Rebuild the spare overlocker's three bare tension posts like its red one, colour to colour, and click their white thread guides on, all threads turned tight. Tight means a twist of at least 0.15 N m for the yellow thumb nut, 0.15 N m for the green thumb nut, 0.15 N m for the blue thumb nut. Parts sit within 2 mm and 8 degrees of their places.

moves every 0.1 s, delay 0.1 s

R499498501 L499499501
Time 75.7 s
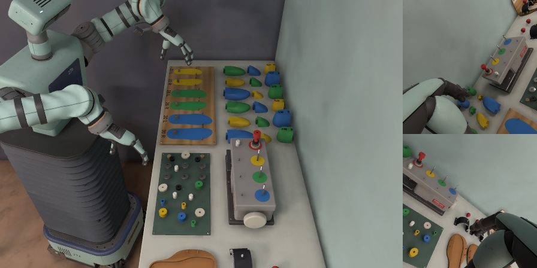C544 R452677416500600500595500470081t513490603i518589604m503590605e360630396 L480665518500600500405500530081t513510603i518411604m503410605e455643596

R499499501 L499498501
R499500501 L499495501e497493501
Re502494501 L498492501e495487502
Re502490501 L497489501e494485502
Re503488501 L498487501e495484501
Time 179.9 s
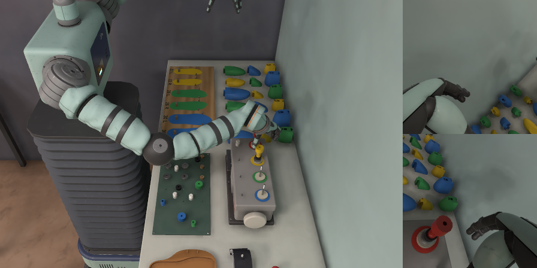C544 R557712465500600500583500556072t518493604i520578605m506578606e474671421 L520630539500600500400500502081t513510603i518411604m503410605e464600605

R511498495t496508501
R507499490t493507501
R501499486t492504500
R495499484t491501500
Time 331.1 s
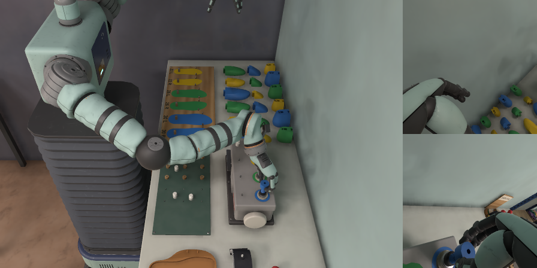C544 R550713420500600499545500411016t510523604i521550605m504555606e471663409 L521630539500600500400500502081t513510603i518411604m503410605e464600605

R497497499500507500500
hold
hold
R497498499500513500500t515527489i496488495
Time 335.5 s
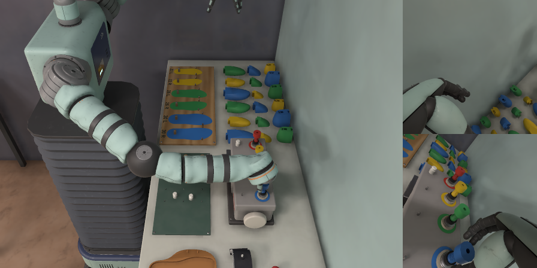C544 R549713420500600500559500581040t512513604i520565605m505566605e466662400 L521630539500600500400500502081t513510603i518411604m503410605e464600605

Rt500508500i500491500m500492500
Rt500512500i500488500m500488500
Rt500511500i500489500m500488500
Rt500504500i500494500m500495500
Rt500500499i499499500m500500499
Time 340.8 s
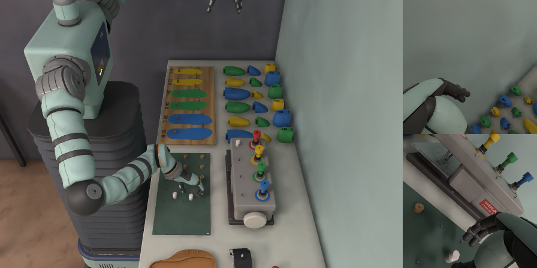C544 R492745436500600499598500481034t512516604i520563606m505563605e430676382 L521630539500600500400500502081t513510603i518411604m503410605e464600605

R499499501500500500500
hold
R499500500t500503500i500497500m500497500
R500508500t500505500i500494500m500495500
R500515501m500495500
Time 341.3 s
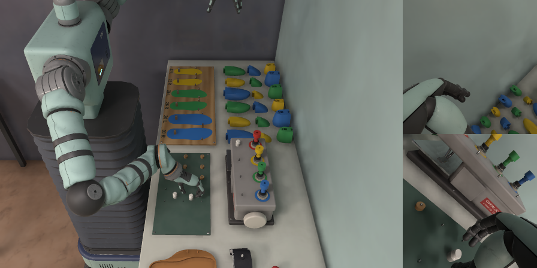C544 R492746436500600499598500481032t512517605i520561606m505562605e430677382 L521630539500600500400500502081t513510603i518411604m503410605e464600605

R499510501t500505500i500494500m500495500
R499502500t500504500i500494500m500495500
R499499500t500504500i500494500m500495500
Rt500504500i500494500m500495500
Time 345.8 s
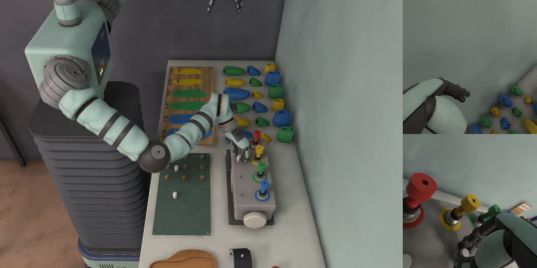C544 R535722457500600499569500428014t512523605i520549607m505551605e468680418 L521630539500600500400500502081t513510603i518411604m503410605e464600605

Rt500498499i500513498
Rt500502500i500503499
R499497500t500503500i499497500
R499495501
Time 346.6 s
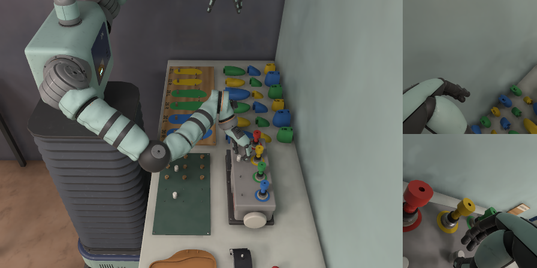C544 R535719457500600499569500428019t513523604i520555605m506555605e468679418 L521630539500600500400500502081t513510603i518411604m503410605e464600605

R505497493
R504499494
R502501496
R500503498
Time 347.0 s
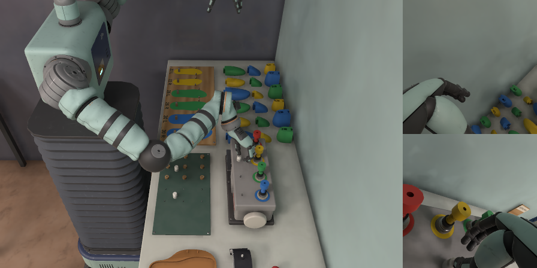C544 R537719454499600499569500428019t513523604i520555605m506555605e468678417 L521630539500600500400500502081t513510603i518411604m503410605e464600605

R499504499
R499506498
R500510497
R500513496500500500500
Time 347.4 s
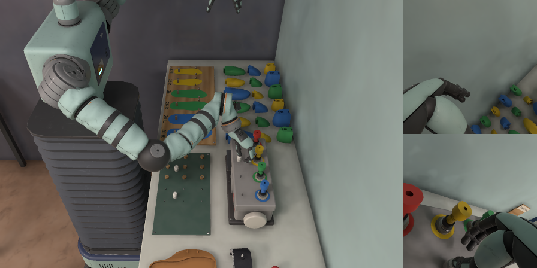C544 R537720454500600500569500428019t513524604i520555605m506555605e468678417 L520630539500600500400500502081t513510603i518411604m503410605e464600605

R500515496
R500516495t499500501
R500516495
hold
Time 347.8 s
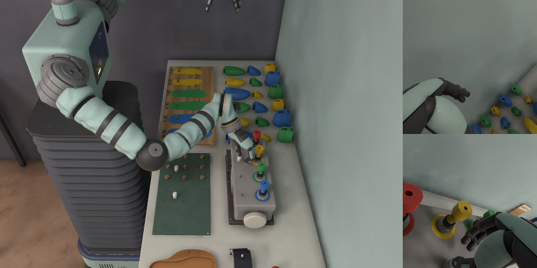C544 R537720454500600501570501428019t514524604i520555605m506555605e468678417 L519630540500600500400500502081t513510603i518411604m503410605e464600605

hold
R499509498
R499502500t498500502
R500498500e502497501
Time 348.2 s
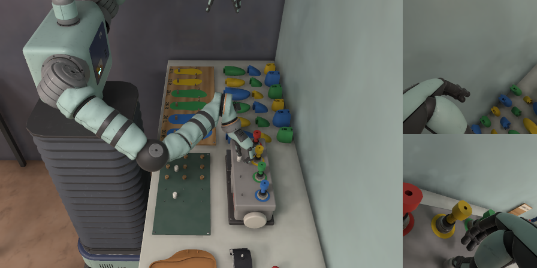C544 R537719454499600501569501428018t513524605i520555605m506555605e468678417 L520630539500600500400500502081t513510603i518411604m503410605e464600605

R498495500
R495495502
R493495505t500501499
R492497506t501500499
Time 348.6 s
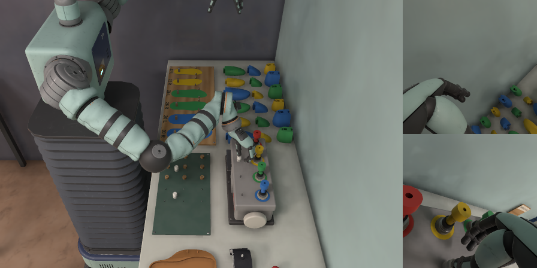C544 R536718455500600500569500428019t512523606i520555605m506555605e468677417 L521630539500600500400500502081t513510603i518411604m503410605e464600605

R492500507t501500499
R495504505
R498508502
R499509500
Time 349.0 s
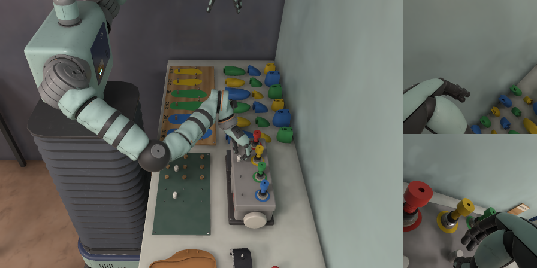C544 R535720457500600500569500428019t513523605i520555605m506555605e468679418 L521630539500600500400500502081t513510603i518411604m503410605e464600605

R499508500
R498504500
hold
hold
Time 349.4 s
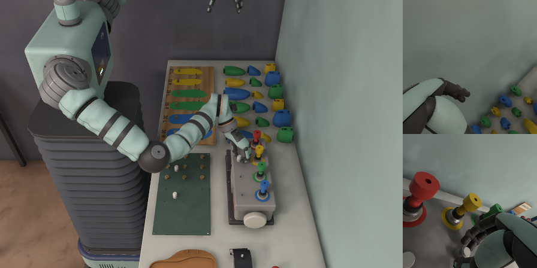C544 R534723457500600500569500428019t513523605i520555605m506555605e467680418 L521630539500600500400500502081t513510603i518411604m503410605e464600605

hold
Rt500504500i500498500m500497500
Rt500506500i500495500m500495500
Rm500495500
Rt500506500i500495500m500494500
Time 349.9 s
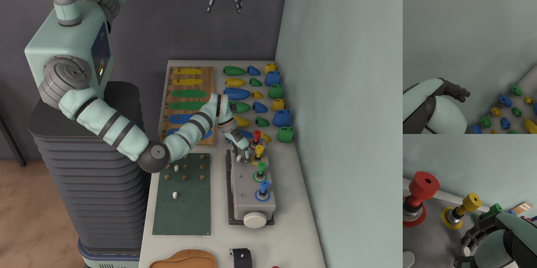C544 R534723457500600500569500428013t513527605i520552605m506552606e467680418 L521630539500600500400500502081t513510603i518411604m503410605e464600605

Rt500501500i500495500m500494500
Ri500495500m500499499
Rt500500499i500495500m500500499
Rt500506499i500499500m500497499
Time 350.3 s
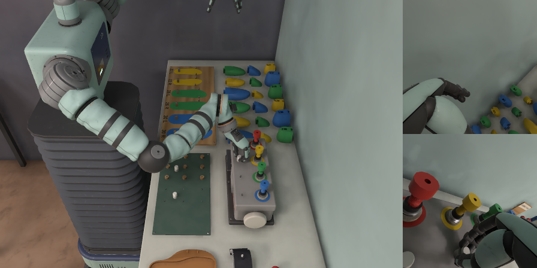C544 R534723457500600500569500428009t513527605i520547606m506549605e467680418 L521630539500600500400500502081t513510603i518411604m503410605e464600605

R499499500t501510498i499498499m500494499
Rt501509498i499499499m500495499
hold
Ri500498499
Rm499496498
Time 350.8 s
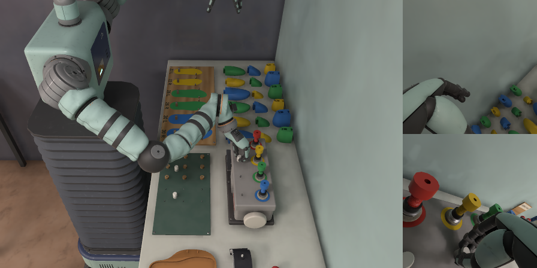C544 R534723457500600500569500428007t513528605i520547605m506548606e467680418 L521630539500600500400500502081t513510603i518411604m503410605e464600605

R499498500
R499496500t500508497
Rt500507498
Rt500507498
Rt500508498m500495498
Rt500509497i499498499
Rt500507498m500496498
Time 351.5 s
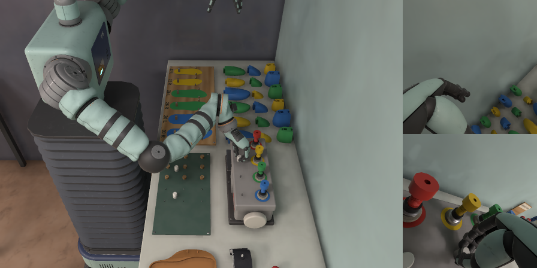C544 R534723457500600500569500428007t513528605i520547605m506548606e467680418 L521630539500600500400500502081t513510603i518411604m503410605e464600605

R499498499t500502500i500499500m500499500
R499499499t500499500i500501500m500501500
R499499500t500499500i500502500m500502500
Rt500498500i500503500m500503500
Rt500498500i500503500m500503500
Rt500495499i500506500m500507500
R499497500t500492499i500510500m500510499
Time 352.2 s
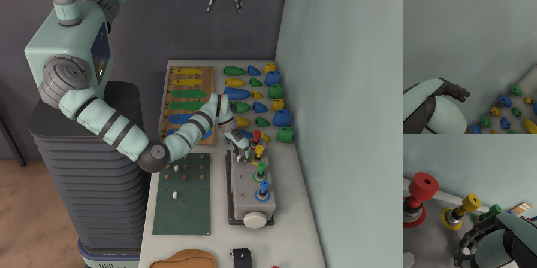C544 R535723457500600500569500428013t513525605i520550605m506551606e467680419 L521630539500600500400500502081t513510603i518411604m503410605e464600605

R498494499t500494499m500508499
R494487498500499500500
R488484496500497500500t500499500m500501500
R472493491500493500500
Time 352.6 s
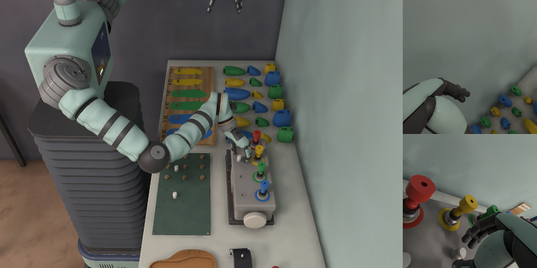C544 R533719456500600500570500429028t513519604i520559605m506560605e466679416 L521630539500600500400500502081t513510603i518411604m503410605e464600605

R457504486500489500500e474505464
R451513483500486500500
R450518482500485501500
R451519483500484501500
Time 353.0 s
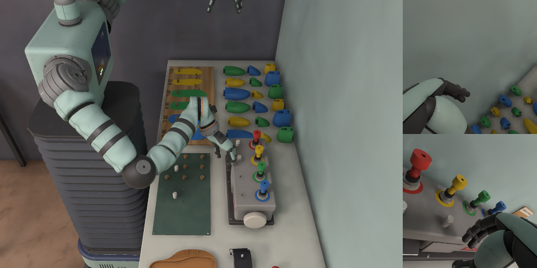C544 R515722450501600500582499442028t513519604i520559605m506560605e452681399 L521630539500600500400500502081t513510603i518411604m503410605e464600605

R451519484500483501500
R452520484500483501500e462488466
R453521485500484501500e463485470
R455524485500486501500e465486476
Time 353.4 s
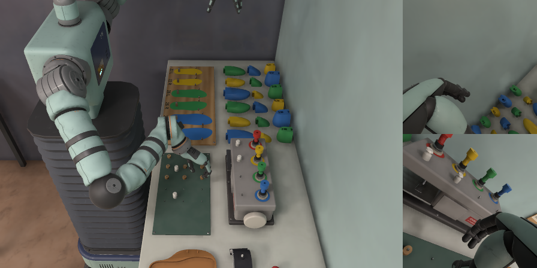C544 R494731443500600499594500465028t513519604i520559605m506560605e435677384 L521630539500600500400500502081t513510603i518411604m503410605e464600605

R459527487500488500500e469489482
R471526491500492500500
R483522495500495501500
R493513498
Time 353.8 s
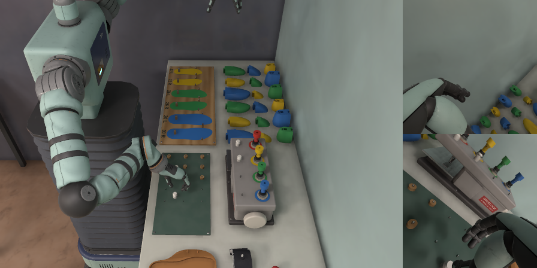C544 R479743438500600499598500480028t513519604i520559605m506560605e425675380 L520630539500600500400500502081t513510603i518411604m503410605e464600605

R498503500
hold
hold
R499508500t500503500i500498500m500498500
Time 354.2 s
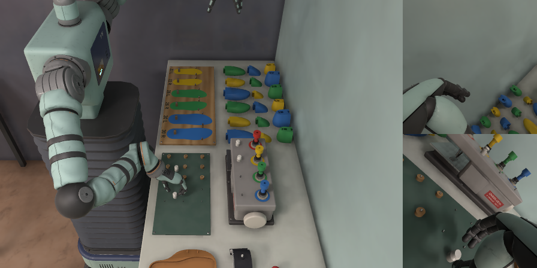C544 R478745438499600499598500481028t513519604i520559605m506560605e424675380 L521630539500600500400500502081t513510603i518411604m503410605e464600605

R499516500t500505500i500496500m500495500
R499511501t500505500i500496500
Rt500505500i500496500m500495500
R500499500t500504500i500496500m500495500
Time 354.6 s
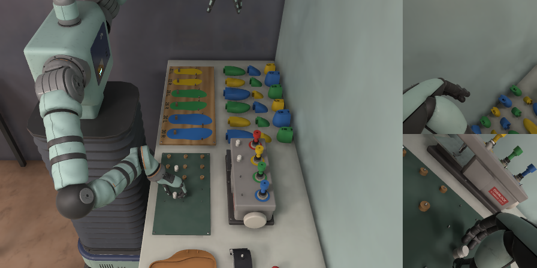C544 R478750438499600499598500481020t513523604i520556605m506555605e424678381 L521630539500600500400500502081t513510603i518411604m503410605e464600605

Rt500504500i500496500m500495500
Rt500504500i500496500m500495500
R499496501t500504500i500495500m500495500
R499487501t500504500i500495500m500495500
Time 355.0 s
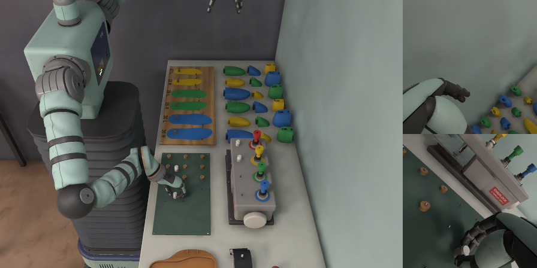C544 R478750438499600499598500481010t513528604i520551605m506550605e424678381 L521630539500600500400500502081t513510603i518411604m503410605e464600605

R501477500t499500500i500495500m500495500
R513468500500504500500t500504499i500499499m500499499e512487497
R526462501500508500500t501509497i499498499m499498498e521490501
R535464502500511500500i499499499e526495507
